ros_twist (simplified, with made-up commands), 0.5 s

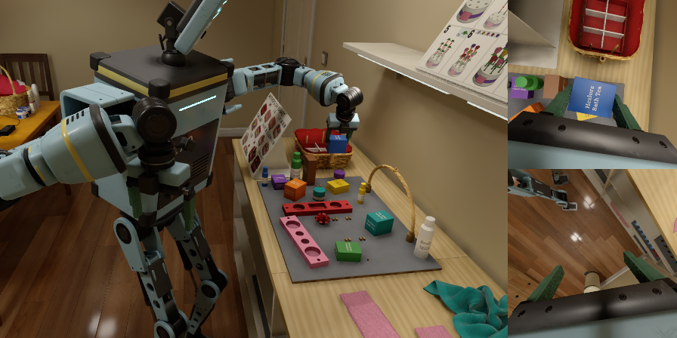R 297 -363 1141, 0 0 -100, 99 17 0, 110. L 378 552 1025, -22 36 -91, 85 53 0, 69. Base. Camera 764 -845 1576, -43 79 -44, 87 49 3

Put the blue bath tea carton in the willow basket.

right_twist: {linear: {x: 0.000, y: 0.000, z: 0.000}, angular: {x: 0.00, y: 0.00, z: 0.00}}
right_gripper: {position: 0.110}
left_twist: {linear: {x: 0.000, y: 0.000, z: 0.000}, angular: {x: 0.00, y: 0.00, z: 0.00}}
left_gripper: {position: 0.066}
cmd_vel: {linear: {x: -0.070, y: 0.066}, angular: {z: 0.120}}
